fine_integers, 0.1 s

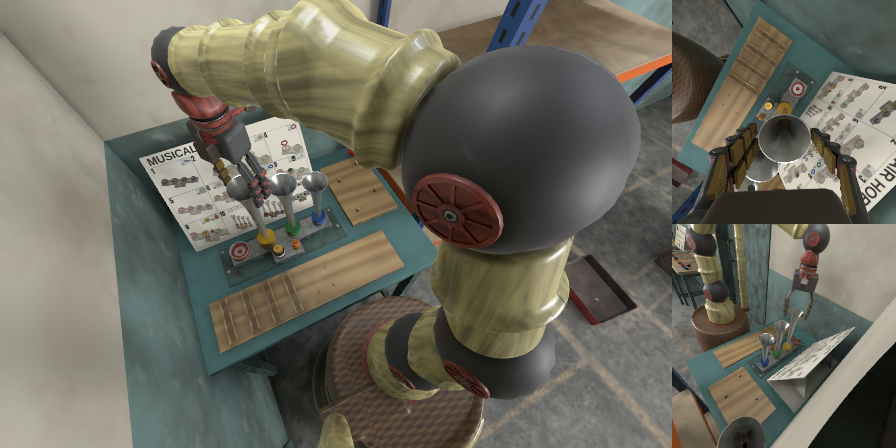R 471 206 286, 0 0 -100, 78 63 0, 84. Camera 37 167 779, 47 -20 -86, -39 -92 0
47060,20639,28614,-13477,-28351,56,8350

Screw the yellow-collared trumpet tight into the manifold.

47037,20687,28652,-11718,-29114,-59,8352
